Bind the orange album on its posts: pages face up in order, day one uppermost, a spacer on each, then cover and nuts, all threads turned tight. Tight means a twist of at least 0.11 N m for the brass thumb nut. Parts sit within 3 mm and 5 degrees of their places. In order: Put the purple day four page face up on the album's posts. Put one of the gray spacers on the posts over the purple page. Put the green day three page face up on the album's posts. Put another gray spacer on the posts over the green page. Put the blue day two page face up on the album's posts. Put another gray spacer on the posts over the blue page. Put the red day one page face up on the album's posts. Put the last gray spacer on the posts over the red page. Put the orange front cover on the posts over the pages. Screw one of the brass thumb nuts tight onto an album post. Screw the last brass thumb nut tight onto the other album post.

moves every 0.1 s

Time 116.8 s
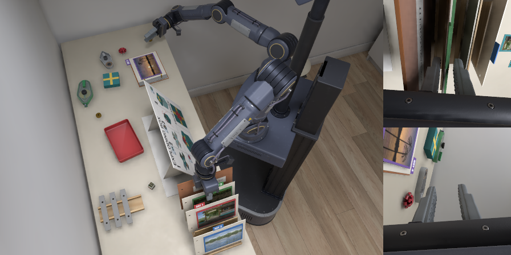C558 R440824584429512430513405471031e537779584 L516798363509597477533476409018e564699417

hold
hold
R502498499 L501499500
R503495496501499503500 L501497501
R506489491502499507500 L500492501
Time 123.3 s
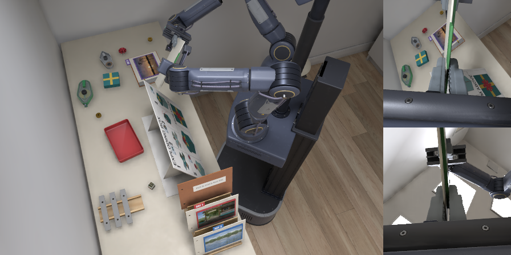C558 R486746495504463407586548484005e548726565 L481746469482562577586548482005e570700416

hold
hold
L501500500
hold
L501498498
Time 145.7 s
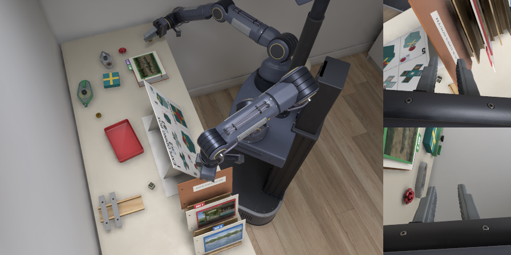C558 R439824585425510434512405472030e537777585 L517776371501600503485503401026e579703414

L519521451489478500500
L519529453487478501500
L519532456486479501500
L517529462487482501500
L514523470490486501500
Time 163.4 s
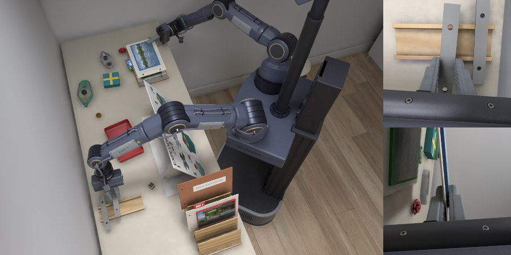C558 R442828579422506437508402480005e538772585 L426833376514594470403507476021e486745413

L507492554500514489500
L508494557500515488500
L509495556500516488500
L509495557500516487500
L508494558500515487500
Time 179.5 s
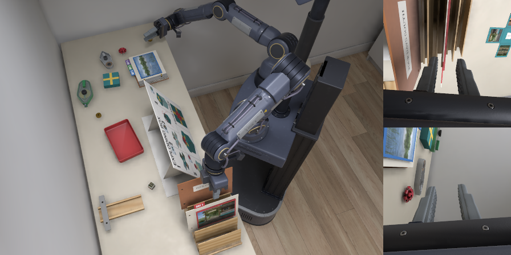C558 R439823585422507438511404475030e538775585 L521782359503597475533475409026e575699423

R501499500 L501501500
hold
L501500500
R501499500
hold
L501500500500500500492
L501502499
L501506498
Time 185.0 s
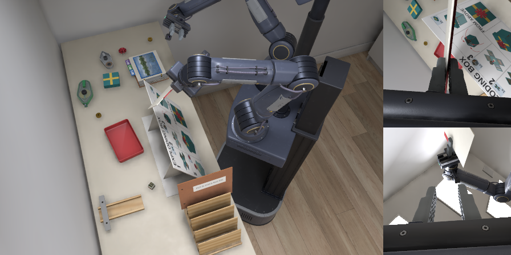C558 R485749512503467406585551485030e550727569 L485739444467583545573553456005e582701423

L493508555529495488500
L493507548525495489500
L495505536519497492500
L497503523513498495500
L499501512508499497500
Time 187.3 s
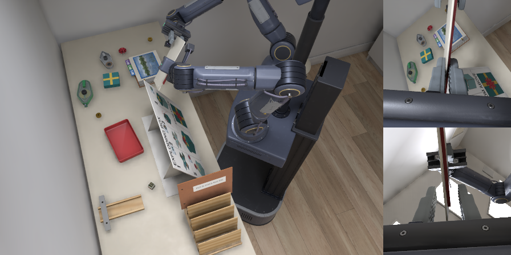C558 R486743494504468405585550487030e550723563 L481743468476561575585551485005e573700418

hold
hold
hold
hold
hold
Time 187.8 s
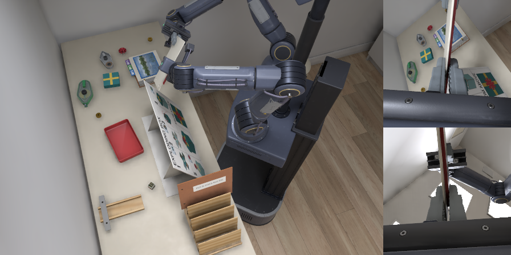C558 R486743494505468405585550487006e550723563 L481743468476561575585550486005e573700418

L502499500500500501500
hold
hold
L501500500500500500529
hold
hold
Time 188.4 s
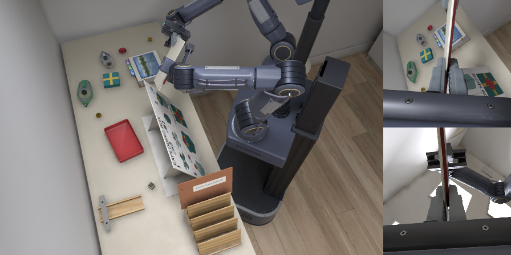C558 R486743494505468405585551488005e550723563 L481743468476561575585550486005e573700418

L502499500
L502499500500500501500
hold
hold
L502496497
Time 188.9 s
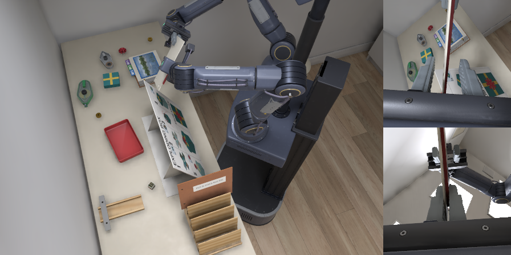C558 R486743494504468405586550487005e550723563 L482743468476561575585551486034e574700418

L504492492
L506487484
L507484477499501501500
L503490472497505504500
R501501502499500500500 L498500468495508508500
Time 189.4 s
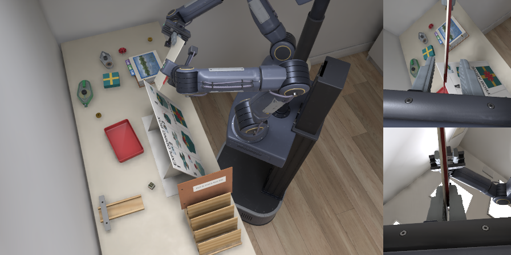C558 R486743494504468405585550487005e550723563 L483737458476562575583553482034e576701418

R498505508497500496500 L490516466493513512500
R495510516495501491500e495508505 L483529466490517516500
R491517527492502485500 L478537466488519519500
R488523538489502480500 L476540465487520520500
R486527543488502478500 L477540467487520519500
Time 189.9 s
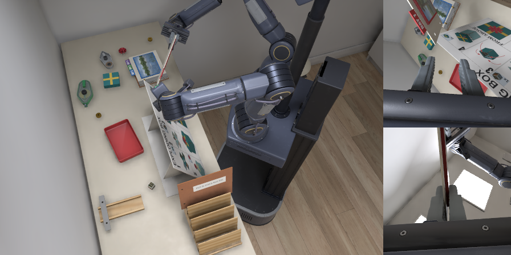C558 R481750506494457410594528480005e547729568 L473753439479569569553568449034e561700415

R484530546487502476500 L476541466487521519500
R482532545488502475500 L476540464485521517500
R480534543489502474500 L476539463483521515500
R477536542490502472500 L475539461481522512500
R475538541491501471500e494522510 L474539460479523510500
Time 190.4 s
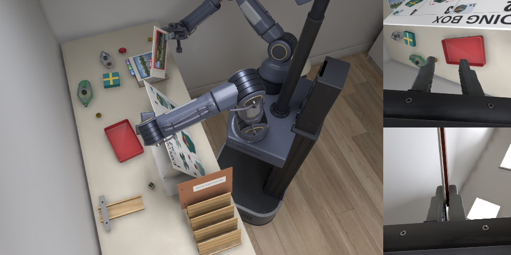C558 R470769530466449421594476476005e544743579 L459776419483582555506557418034e539703411

R475539539492501472500 L473538460478523509500
R475540538493501472500 L473537459477523509500e466516492
R477540538494502472500 L473536460478522507500
R479540538495502472500 L473536461479523505500
R479542541496503471500 L471537463480525503500
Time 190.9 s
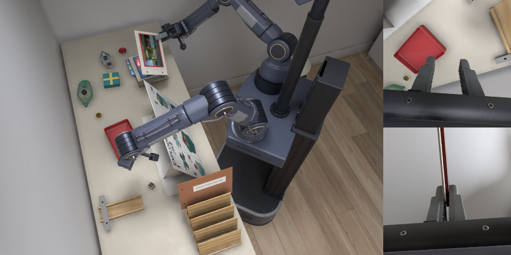C558 R456792552441465427567428480005e542754583 L444797396490596525461519410034e519713407

R479543541497503472500 L470538465481525500500
R482542540498503473500 L471537467482525498500
R483542540498504473500 L470538467482526497500
R486540535499504476500 L469537467482526496500
R489537528499503481500 L469535468483525496500
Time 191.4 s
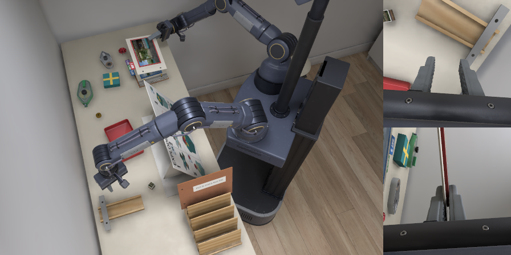C558 R445816573427498432522404480005e540765585 L427819377499600493422495437034e497733406

R493532519499502487500e491527497 L471533470484523497500
R497524510499501493500 L476528475486520498500
R499515504 L483519482490514499500
R501508502 L490510489494508500500
R502502500500500500500 L496503495497504500500
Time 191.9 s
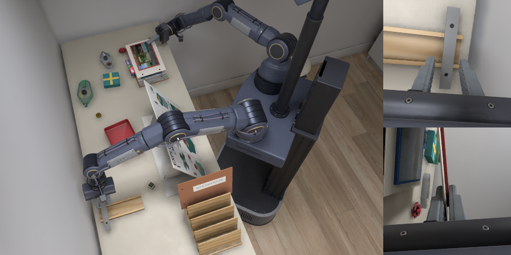C558 R442828579426507433508402481005e537775584 L415833365499596473406490467034e486751406

hold
hold
R501499500
hold
hold
L501498501
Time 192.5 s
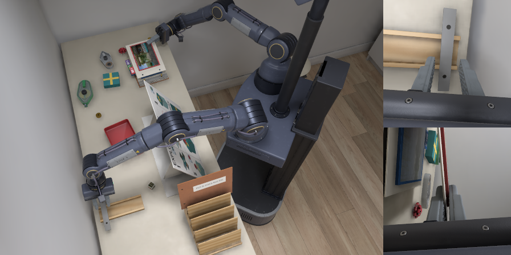C558 R442828579426507433508402480005e537775584 L415833365499596472406489468034e486752407

L502497502
hold
hold
L501499500
hold
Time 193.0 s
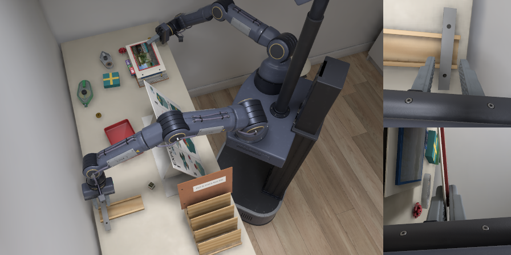C558 R442828579426507433508402480005e537775584 L415832365499596472406489468034e486751407

L501500501
L501502501
L501506500
L501511499
L500515499
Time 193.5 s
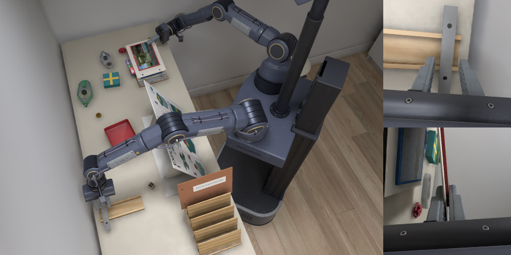C558 R442828579426507433508402480005e537775584 L414837365499596472406489468034e485753407

L500517498500500501500
L501516498
L501513498
L501509498
L501504498
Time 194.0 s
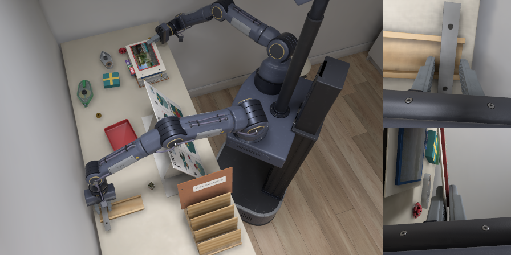C558 R442828579426507433508402480005e537775584 L414844363498596472406489468034e484759406

hold
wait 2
L501499501500500500466
hold
hold
L502499500
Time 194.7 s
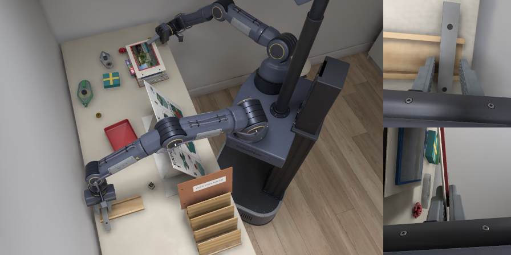C558 R442828579426507433508402480005e537775584 L414845363498596472406489468027e484759405

hold
hold
L502497500
L502494500
L501488502
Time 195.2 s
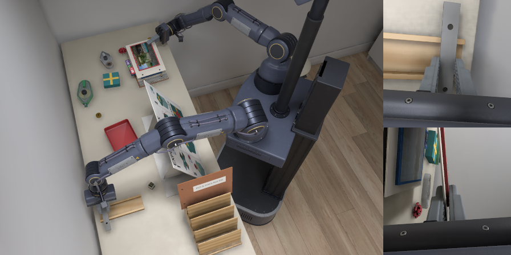C558 R442828579426507433508402480005e537775584 L414844363498596472406489468021e484758405

L501482504
L503479509500502498500
L506480519500506495500
L508485533500509493500
L510491545500512491500
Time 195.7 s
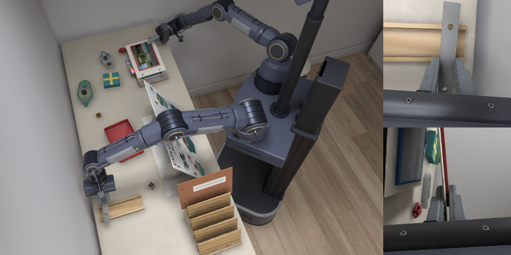C558 R442828579426507433508402480005e537775584 L416835372502596472403495476021e485750410

L512495551501514489500
L513497554501515487500
L513497556501515487500
L513498556501515488500
L513498556501515488500
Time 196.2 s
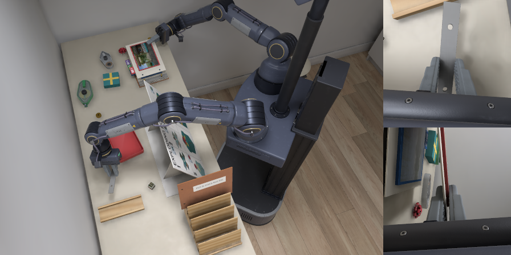C558 R442828579426507433508402480005e537775584 L422833402515594471402517504021e484744423

L512498554501515488500
L512498556501515487500
L512498555501515488500
L512497555502515489500
L512496555502514490500
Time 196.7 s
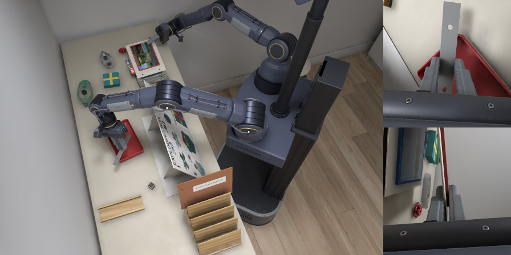C558 R442828579426507433508402480005e537774584 L428833432527590467413538532021e482746437

L511495554503514492500
L510494555506513495500
L509493555507512497500
L509494555507513497500
L511494554507513499500
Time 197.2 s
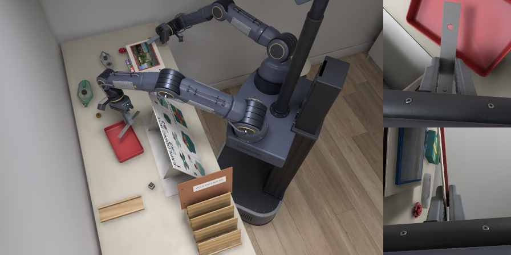C558 R443828579426507433508402480005e537774584 L432830463528590468429542556021e482747451

L514496553507512501500
L518498551507512505500
L522500549508512509500
L526501548508512512500
L529503548508512514500
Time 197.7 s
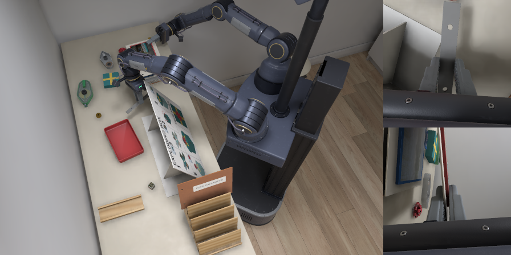C558 R443828579426507433508402481005e537774584 L443829492510597476441525577021e489737459

L528503546508512515500
L529503548509513515500
L527503543508512513500
L524502538506510511500
L518501529505507509500
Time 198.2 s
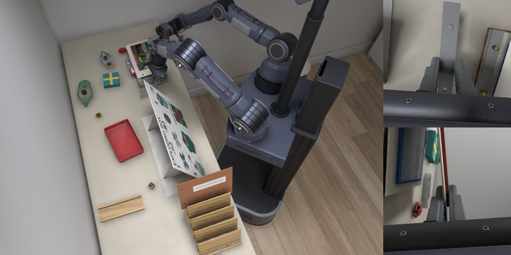C558 R443828579426507433508402481005e537774584 L457831516480598490457500590021e500727467

L512501519504505506500
L507500509502503503500
hold
hold
L500499499
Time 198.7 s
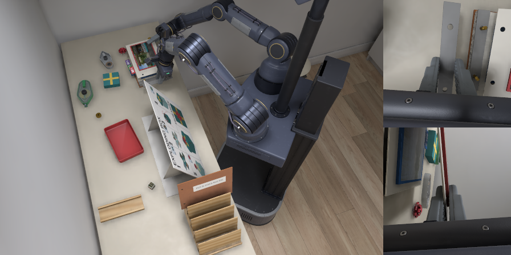C558 R443828579426507433508402481005e537775584 L460832522474596495461494592021e503726470

hold
R501499498
R502499496
R503498492
R504498488
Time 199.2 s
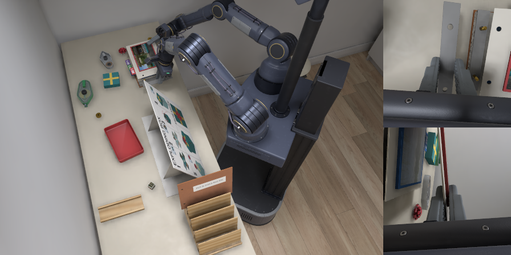C558 R443828577426507434508402481005e537773584 L460832522474596495461495592021e503726470

R505498487500499501500
R504498490
R503499493
hold
R501501499
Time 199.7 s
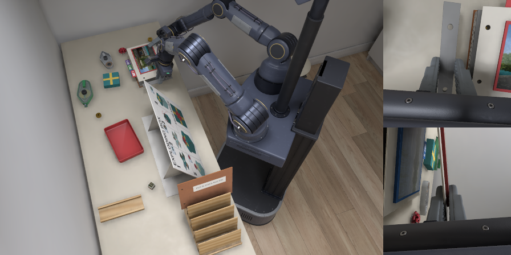C558 R444828574426507433509402481005e537770584 L460832522474596495461495592021e503726470

R501503500
R501506499
R501507498501500500500
R501506498502500501500
R501503499
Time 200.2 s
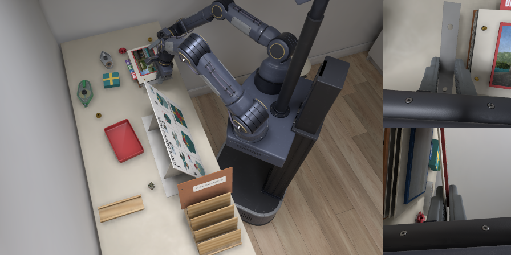C558 R444832574426507433510403479005e537773584 L460832522474596495461495592021e503726470

R501502499501500501500
hold
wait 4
R501498498
hold
hold
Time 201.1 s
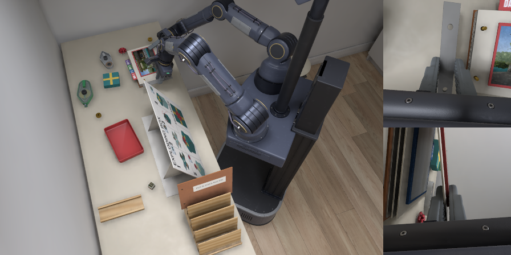C558 R445832574426507433510403478005e537773584 L460832522474596495461495592021e503726470

hold
R500499498500500500540
R501499498500500500540
R501499498500500500540
R501499499500500500540
R501499499500500500538
hold
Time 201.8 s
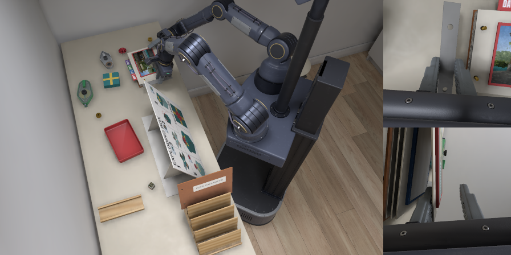C558 R444832573426508433510403478042e537773584 L460832522474596495461495592021e503726470

hold
hold
R500499501
R499499503
R497499507
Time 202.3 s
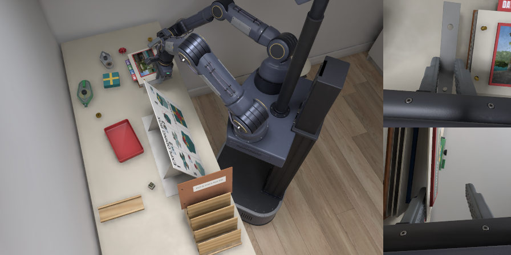C558 R444832574426508433510403478052e537774584 L460832522474596495461495592021e503726470

R495499513
R494497517
R493493519
R493488517500500500500
R495483513
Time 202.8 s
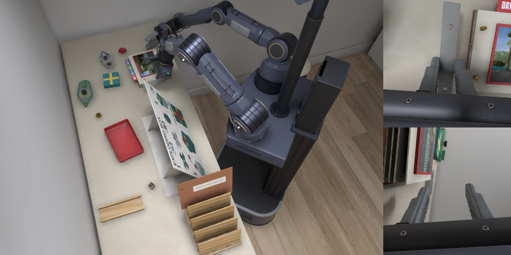C558 R440830583426508433510403478052e537781584 L460832522474596495461495592021e503726470

R497480508
R499483503
R500489500
hold
hold
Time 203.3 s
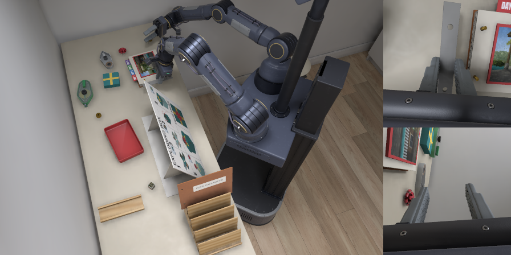C558 R439823586426508433510403478052e537779585 L460832522474596495461495592021e503726470

hold
L499501502
L497502506
L493504513
L490506519
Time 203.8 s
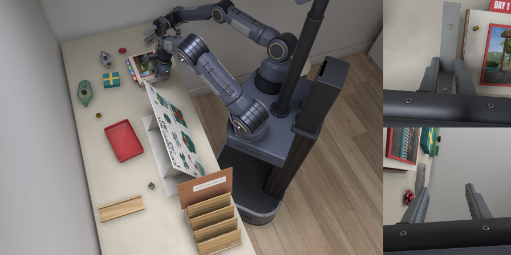C558 R439823586426508433510403478052e537779585 L458833527474596495461495592021e502728473

L489508521501500500500
L489507520
L491505515
L495503509
L498501505
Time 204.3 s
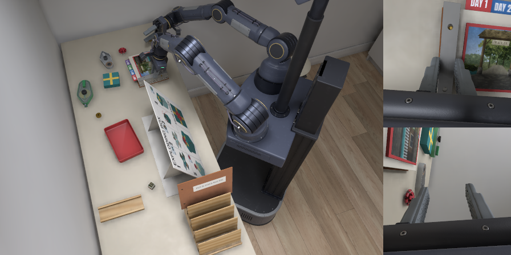C558 R439823586426508433510403478052e537779585 L453837535474597495461494592021e499737479

L499501501
L500504499
L501506498
L501508499
L501508499
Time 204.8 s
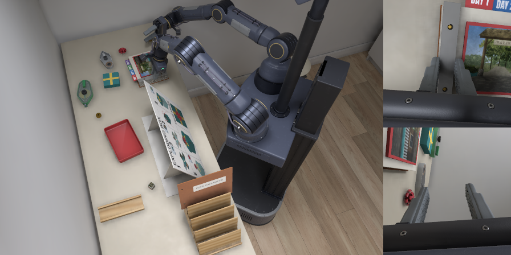C558 R439823586426508433510403478052e537779585 L453840536474597495461494592021e499739480

L500506499
L500504499
hold
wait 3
L501499498
L501500497
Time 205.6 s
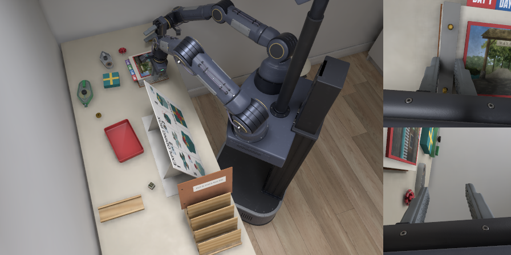C558 R439823586426508433510403478052e537779585 L453842536474597495461494592021e498740481

hold
L500499498
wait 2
L500500499
hold
L501501499
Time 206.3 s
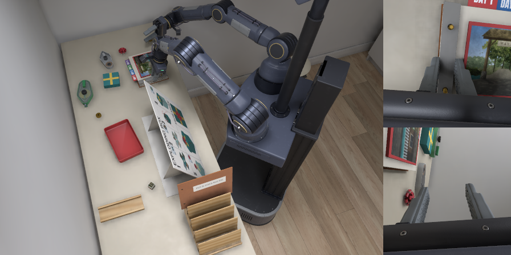C558 R439823586426508433510403478052e537779585 L453842535474596495461494592021e498740481

hold
hold
R501499499500500500479 L501500498500501500510
L501500498500501500505
hold
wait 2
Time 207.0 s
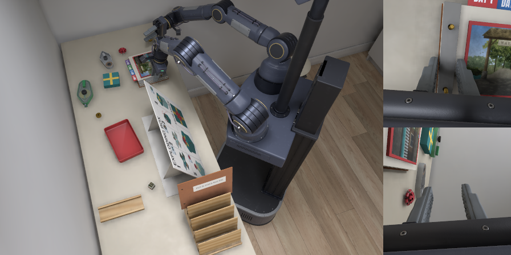C558 R439823586426507433510403478033e537779585 L453842535474597495462494592026e498740481

hold
hold
L500495500
L501490499501499500500
L503482495502497499500
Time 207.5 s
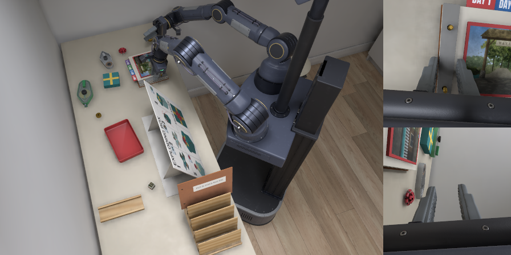C558 R439823586426507433510403478031e537779585 L453840535474597496462494592026e499739480

L506475489503494498500
R501498498 L511471479506488497500
L516468470509482495500
L520467463511477494500
L522469459513475493500
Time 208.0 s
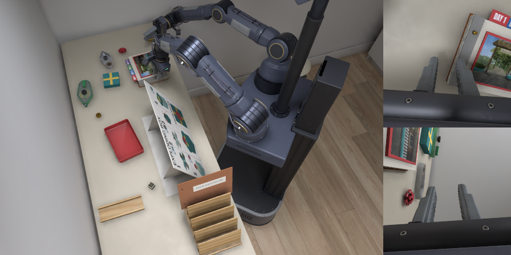C558 R439823586426507433510403478031e537779585 L459825523481598503438486577026e503723464

L523469456514473492500
L523469456514473492500
L522469457514473492500
L522468457514473492500
L522468456514472492500
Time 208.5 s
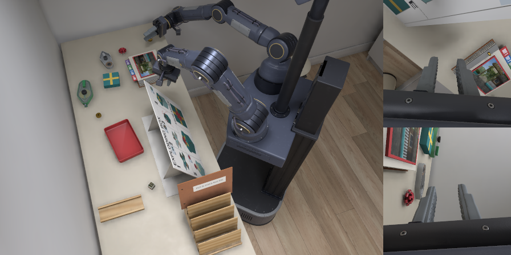C558 R439823586426507433510403478031e537779585 L472808499488597522407481531026e518707434

L522469456513472492500
L520472455510473492500
L518475453508472492500
L517478450505471492500
L516482447501471491500
